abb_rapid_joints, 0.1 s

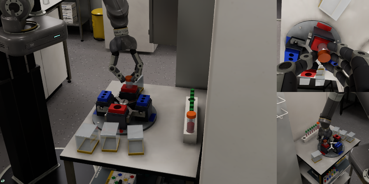R joints -47 29 -15 128 -28 19 6, 474 199 983, 25 -11 -96, 70 71 10, 31, tips 0 -25 175, 30 18 176, 0 29 179, -30 18 176. Torso joints 886. Base. Camera 1343 -735 1637, -57 65 -50, 76 65 -2
MoveAbsJ [-46.8,29.2,-14.6,127.8,-27.6,19.2,6.3], vmax, fine, tool0;
g_MoveTo 31.1;
Set_thumb [0.0,-25.4,175.2];
Set_index [30.3,18.4,176.2];
Set_middle [0.0,29.0,179.0];
Set_ring [-30.3,18.5,176.1];
Set_torso [886.0];
Set_base [0.0,0.0,0.0];

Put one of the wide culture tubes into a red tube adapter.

MoveAbsJ [-46.3,26.5,-14.1,128.0,-28.0,21.9,4.5], vmax, fine, tool0;
g_MoveTo 38.6;
Set_thumb [0.0,-30.4,175.2];
Set_index [30.3,23.4,176.2];
Set_middle [0.0,33.0,179.0];
Set_ring [-30.3,23.5,176.1];
